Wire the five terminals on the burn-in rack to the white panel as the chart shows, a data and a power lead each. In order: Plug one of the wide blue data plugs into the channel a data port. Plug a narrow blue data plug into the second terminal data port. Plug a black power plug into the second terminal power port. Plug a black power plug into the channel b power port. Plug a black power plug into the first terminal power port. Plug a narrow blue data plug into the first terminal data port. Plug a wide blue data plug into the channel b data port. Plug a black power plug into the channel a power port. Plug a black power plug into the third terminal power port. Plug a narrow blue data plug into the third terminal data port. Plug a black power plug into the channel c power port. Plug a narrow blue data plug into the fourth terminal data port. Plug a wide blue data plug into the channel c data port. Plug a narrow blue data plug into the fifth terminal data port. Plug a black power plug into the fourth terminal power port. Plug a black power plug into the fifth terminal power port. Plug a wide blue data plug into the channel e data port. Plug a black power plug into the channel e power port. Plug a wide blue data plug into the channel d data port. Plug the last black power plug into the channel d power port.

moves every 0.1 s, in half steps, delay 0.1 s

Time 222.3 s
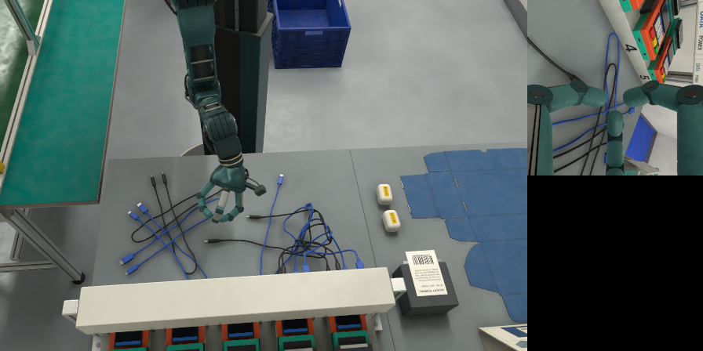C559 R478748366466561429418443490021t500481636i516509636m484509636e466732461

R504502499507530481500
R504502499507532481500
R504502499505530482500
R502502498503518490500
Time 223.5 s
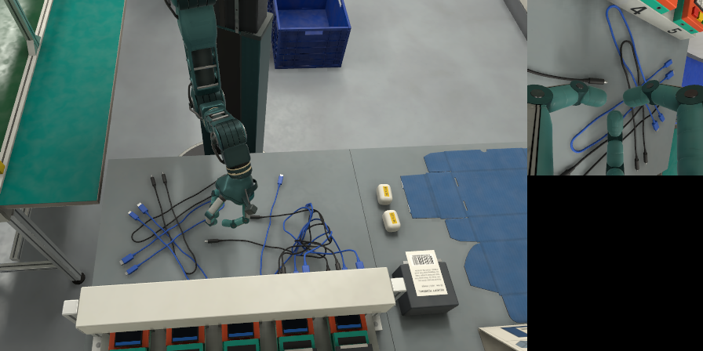C559 R479749366458580457410470533021t500481636i516509636m484509636e470731450

R501502496507532483500
R503504496507532483500
R501504496507532483500
R501504496507532483500
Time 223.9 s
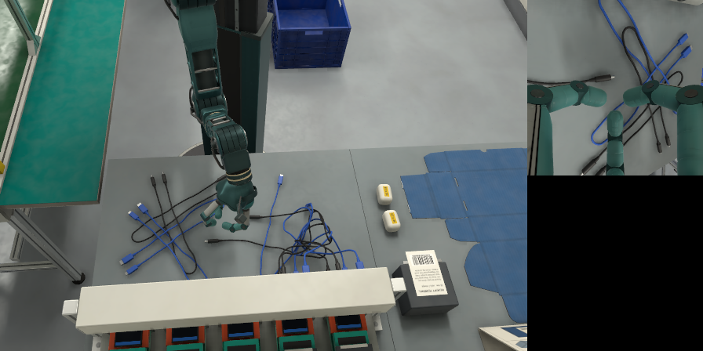C559 R480750365460587472417479552021t500481636i516509636m484509636e471730444

R501504496505532482500
R501504496505532482500
R501504496507532483500
R501504496506532485500
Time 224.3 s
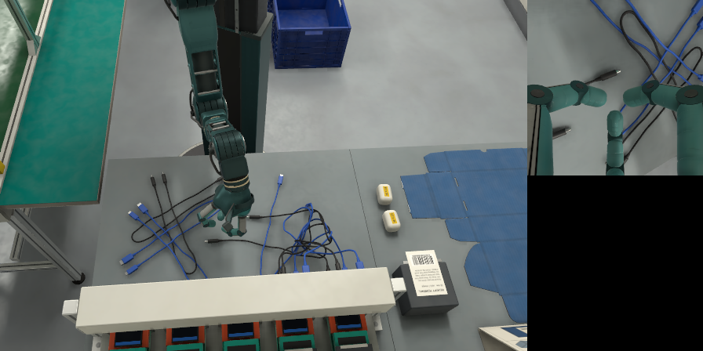C559 R480751365467593484430487570021t500481636i516509636m484509636e471729440

R499504496506534485500
R499504496506534485500
R499504496506530485500
R499506496506526487500
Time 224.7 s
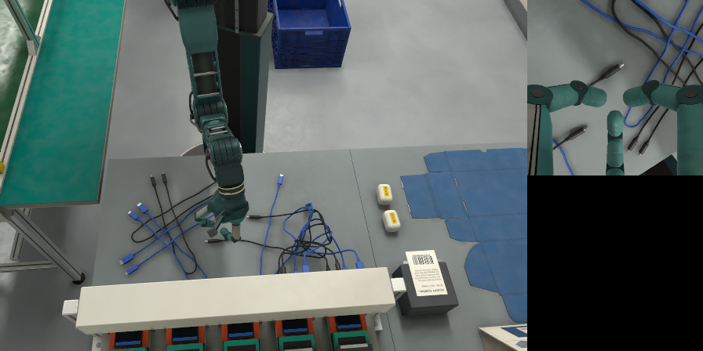C559 R480752364475597496448490585021t500481636i516509636m484509636e471728437

R501514490503516492500
R502522486501508496500
R501516490
hold
